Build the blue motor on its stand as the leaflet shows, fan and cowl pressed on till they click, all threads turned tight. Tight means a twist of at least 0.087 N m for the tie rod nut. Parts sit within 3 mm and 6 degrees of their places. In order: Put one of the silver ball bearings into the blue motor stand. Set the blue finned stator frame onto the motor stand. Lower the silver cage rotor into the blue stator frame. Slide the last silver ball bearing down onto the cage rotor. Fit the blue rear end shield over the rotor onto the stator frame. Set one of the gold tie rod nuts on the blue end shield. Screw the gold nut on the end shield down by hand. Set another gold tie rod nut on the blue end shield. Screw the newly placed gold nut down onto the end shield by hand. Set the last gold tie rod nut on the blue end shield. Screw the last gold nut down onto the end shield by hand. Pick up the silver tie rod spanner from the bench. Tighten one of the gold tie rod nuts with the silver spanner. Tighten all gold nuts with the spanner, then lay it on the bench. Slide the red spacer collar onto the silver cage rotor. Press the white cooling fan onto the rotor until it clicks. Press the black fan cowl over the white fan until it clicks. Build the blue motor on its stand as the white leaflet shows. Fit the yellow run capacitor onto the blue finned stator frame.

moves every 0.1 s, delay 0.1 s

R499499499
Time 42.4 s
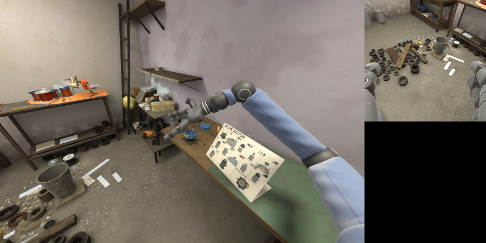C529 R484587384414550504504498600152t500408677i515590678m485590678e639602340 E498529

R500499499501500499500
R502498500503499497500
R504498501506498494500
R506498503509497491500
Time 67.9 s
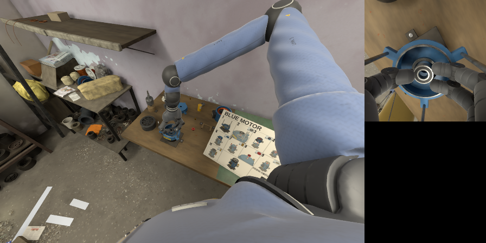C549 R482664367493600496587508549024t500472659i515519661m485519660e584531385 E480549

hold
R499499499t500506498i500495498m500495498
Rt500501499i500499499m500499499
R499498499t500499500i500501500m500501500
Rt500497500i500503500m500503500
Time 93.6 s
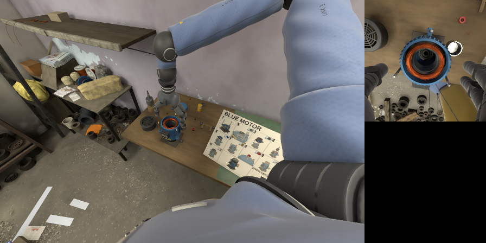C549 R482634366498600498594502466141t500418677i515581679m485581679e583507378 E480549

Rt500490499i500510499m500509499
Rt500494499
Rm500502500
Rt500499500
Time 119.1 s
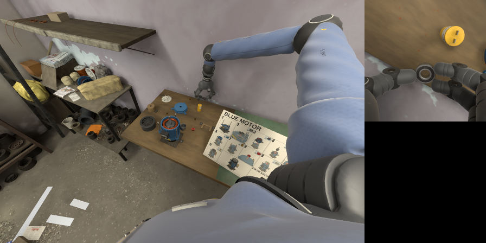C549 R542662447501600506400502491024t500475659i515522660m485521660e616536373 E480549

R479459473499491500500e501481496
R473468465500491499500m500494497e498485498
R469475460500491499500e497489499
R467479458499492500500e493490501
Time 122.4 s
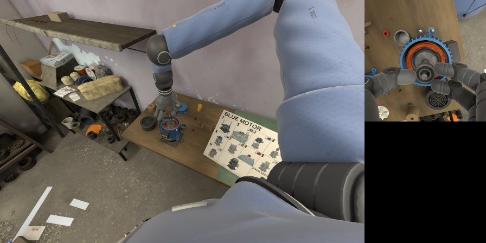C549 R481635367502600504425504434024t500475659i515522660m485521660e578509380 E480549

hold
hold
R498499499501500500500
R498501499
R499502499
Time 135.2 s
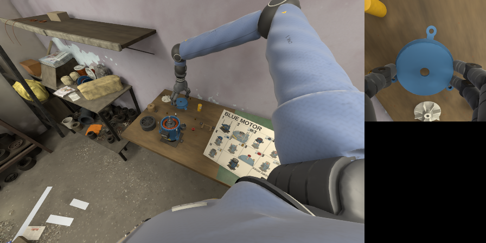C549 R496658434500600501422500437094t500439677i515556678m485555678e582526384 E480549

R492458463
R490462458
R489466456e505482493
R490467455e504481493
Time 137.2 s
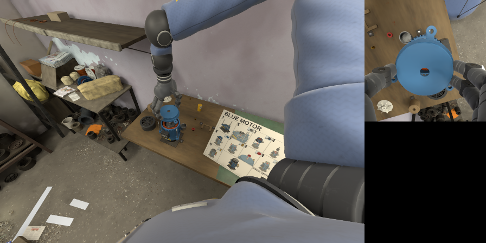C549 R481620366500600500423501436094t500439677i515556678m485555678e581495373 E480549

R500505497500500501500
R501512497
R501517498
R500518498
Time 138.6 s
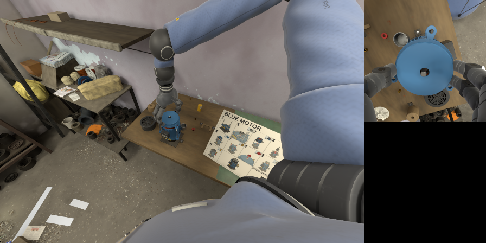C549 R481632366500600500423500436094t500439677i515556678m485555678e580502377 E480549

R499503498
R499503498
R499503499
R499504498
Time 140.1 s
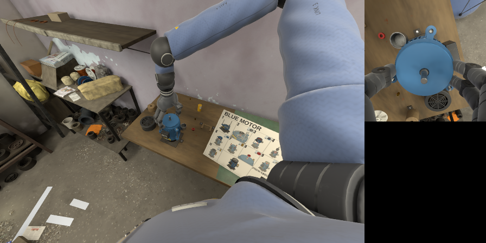C549 R481637366499600501423500436094t500439676i515555678m485555678e579506379 E480549

R500509499
R500510499e497507502
R500511499e497506502
R500498499e503502500
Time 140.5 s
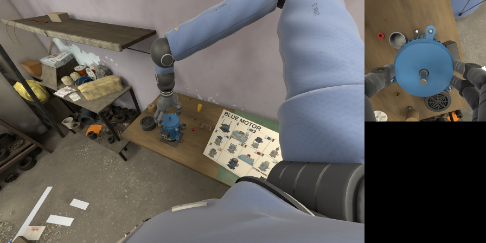C549 R481638367499600500423500436094t500438676i515554677m485554677e578506380 E480549

Re503504501
hold
hold
hold
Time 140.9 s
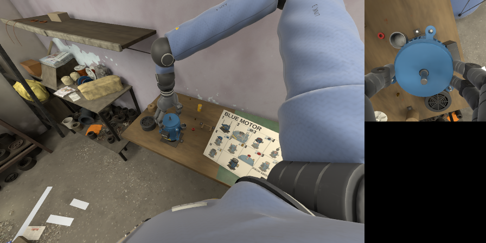C549 R481638366499600500423499436094t500438676i515554678m485554678e579507379 E480549

hold
R499499498t500517500i500487500m500487500
Rt500503500i500498500m500498500
Rt500499500i500501500m500501500
R500500498501500499500t500498500i500502500m500502500
Rt500497500i500503500m500503500
Rt500495500i500508500m500508500
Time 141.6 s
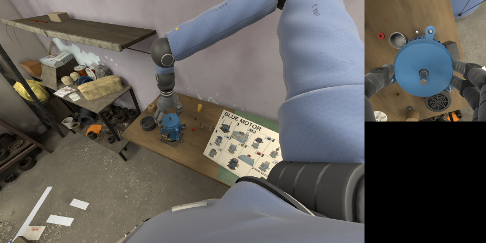C549 R481638366500600500423500436099t500435676i515557678m485557678e578507379 E480549

Rt500489500i500516500m500516500
Rt500493500i500513500
Rt500497500i500507500m500507500
Ri500501500m500501500
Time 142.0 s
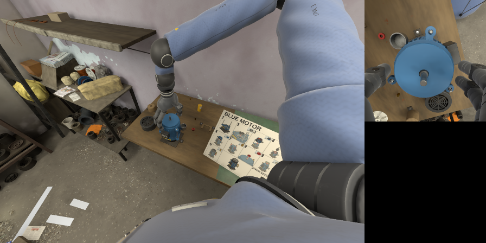C549 R482638366500600501423500436122t500426676i515571678m485571678e578507379 E480549

Rt500501500
Rm500499500
R499496499
R499489498
R499480498
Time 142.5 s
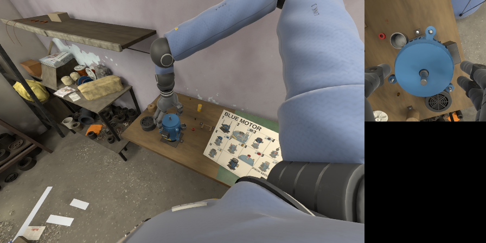C549 R482636366500600501423500436121t500428676i515571678m485571678e579506379 E480549

R499473498
R499473498e507484491
R500478499e506488493
R499485499e505495496
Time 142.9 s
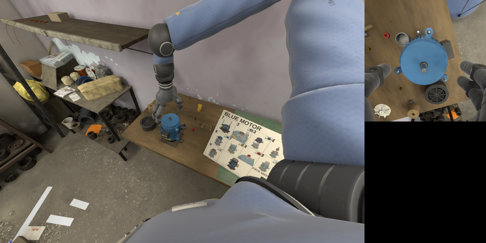C549 R481626366500600501423500436121t500428676i515571678m485571678e581499376 E480549

Re504499499
R499498499
hold
hold
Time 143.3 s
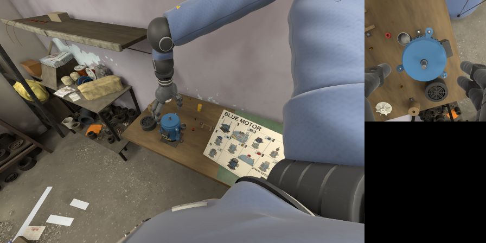C549 R481624366500600501423500436121t500428676i515571678m485571678e581498375 E480549

Rt500500501
Rt500495502i500504501m500505501
Rt500488502i500511501m500512501
Rt500484500i500516500m500516500
Rt500486499i500514500m500514500
Rm500508499
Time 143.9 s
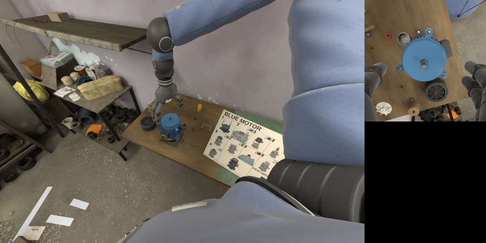C549 R481624366500600501423500436150t500413678i515585678m485585679e581498375 E480549

Ri500503500
hold
hold
R499491502500497500500t500507500i500493500m500493500
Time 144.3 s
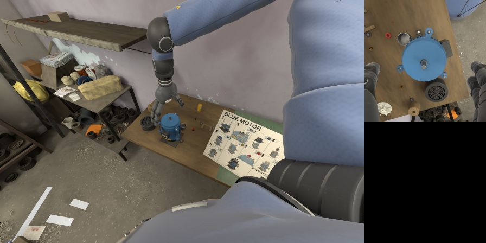C549 R481624366500600501423500436152t500408677i515591678m485591678e581498375 E480549

R498485507500495500500t500512500i500488500m500487500
R494490521500492500500t500511499i500489499m500488500
R490501535500490500500t500509499i500490499m500489499e495505503
R489511544500490500500t500507500i500489500m500489500e490509506
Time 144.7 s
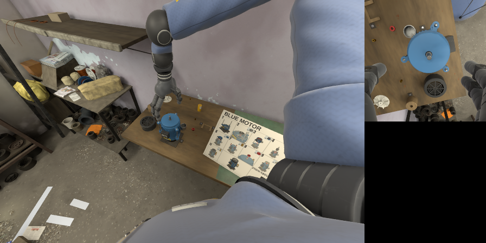C549 R479621376500600500431500427133t500421677i515576678m485576678e581497375 E480549

R488517547501490500500t500507500i500488500m500488500e487513509
R488519547501490500500t500506500i500488500m500487500e485515510
R489520547501490500500t500507500i500489500m500488500e483515510
R489519547501491500500t500507500i500488500m500488500e482515510
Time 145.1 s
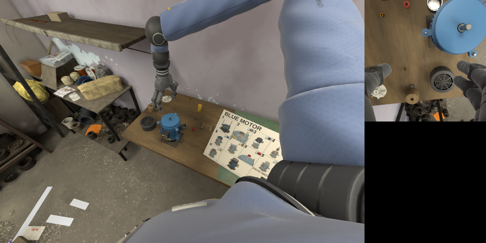C549 R475629396500600499443499418109t500430677i515562678m485560678e574502378 E480549

R488520547502491500500t500508500i500488500m500488500e479516510
R488524545502490500500t500509500i500488500m500488500e478518510
R490531540501489500500t500510500i500488500m500488500e477522511
R492539530501489501500t500510500i500488500m500488500e480525511
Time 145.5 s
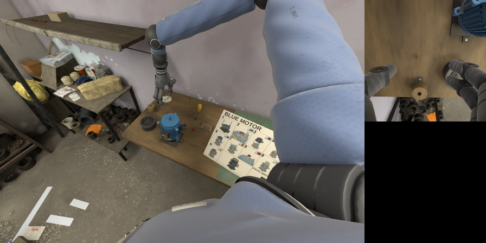C549 R470641417500600499456499410084t500440677i515548678m485546678e564510383 E480549

R495545520502489501500t500510500i500488500m500488500e484530511
R497544509502490500500t500509500i500488500m500488500e494539512
R499540501501492500500t500511500i500488500m500488500e499540511
R500530498501495500500t500512500i500488500m500488500
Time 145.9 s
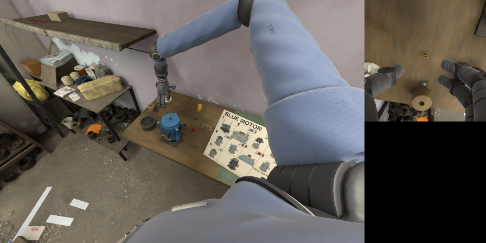C549 R469660422500600499470499405058t500452677i515533678m485532678e560524387 E480549

R500519498501497500500t500512500i500489500m500495500
R499508498501498501500t500512500i500495500m500495500
Rt500513500i500496500m500497500
R499498499t500512500
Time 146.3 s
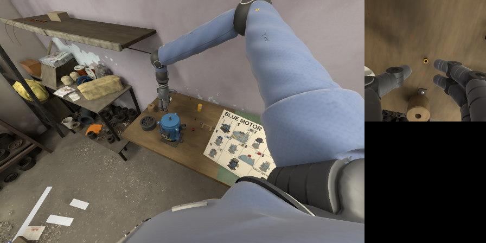C549 R469665422500600500474500404034t500468677i515524678m485524678e559527388 E480549

Rt500505499i500494499m500495499
R499500499t500504500i500499500m500499500
R498506499500501499500i500501500
R498513499500503499500t500502500
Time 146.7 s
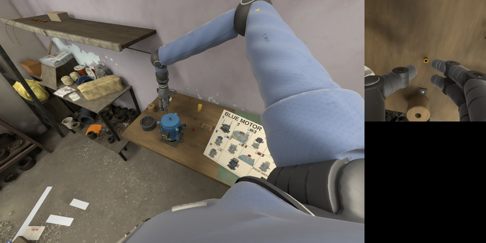C549 R469667423500600500473500404024t500475677i515521678m485522678e558528388 E480549

R497521499500504500500
R497525499501503500500
R498521499
R499513499500501500500
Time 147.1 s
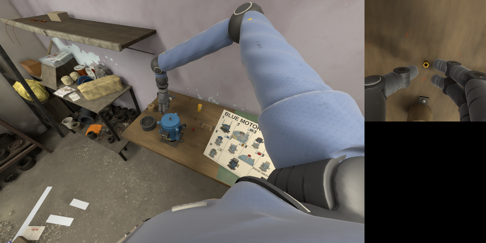C549 R468677423501600500469500405024t500476677i515523678m485522678e556535390 E480549

R500506498
hold
hold
hold
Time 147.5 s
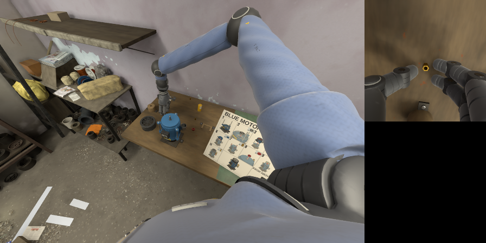C549 R468679423500600500468500405024t500476676i515523678m485522678e556537390 E480549

R499500499
R499501499
R500499499
hold
R499499499
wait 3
Ri500499500m500499500
R500498498t500505500i500495500m500495500
hold
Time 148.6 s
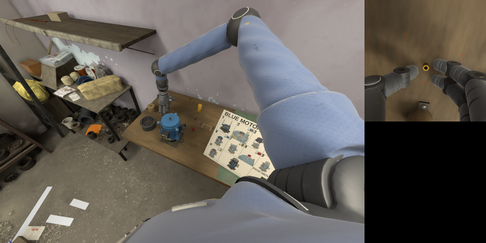C549 R468679423500600500468500405022t500477676i515521678m485521678e556537390 E480549

Rt500505500i500495500m500495500
Rt500505500i500495500m500495500
Rt500504500i500495500m500495500
Rt500505500i500495500m500495500
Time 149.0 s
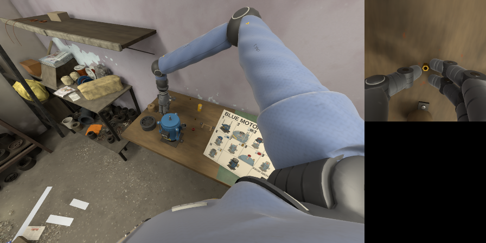C549 R468679422500600500468500405009t500484676i515515678m485514678e556537390 E480549

Rt500505500i500495500m500495500
Rt500505500i500495500m500495500
Rt500499500i500499500m500495500
Rt500503498i500497498m500499499
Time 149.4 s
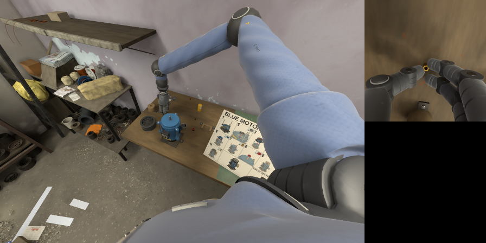C549 R468679423500600500468500405002t500487677i515512679m485509678e556537390 E480549

Rt500507497i500494497m500497498
Rt500510496i500492497m500496497
Ri500492497
Ri500491497m500497499
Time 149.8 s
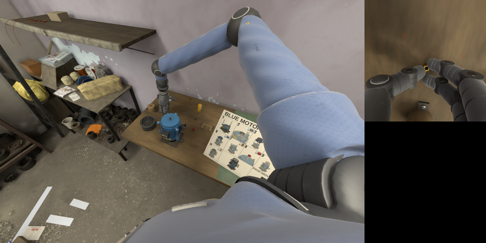C549 R468679422500600500468500405000t500489676i515513678m485505676e556537390 E480549

Ri500490496
hold
R500494499
R500487499
